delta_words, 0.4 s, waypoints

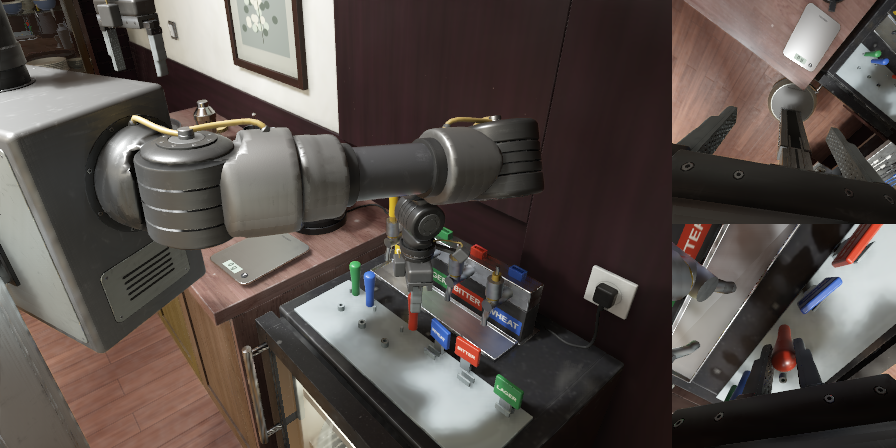R 134 665 755, 0 100 0, -1 0 -100, 25. L -385 207 932, 0 100 0, 87 0 -50, 110. Base. Camera 766, -2 53 85, 100 4 0

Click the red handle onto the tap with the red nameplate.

R right 39 up 154 away 23 tipaway 0 close 8 L right 0 B500500500
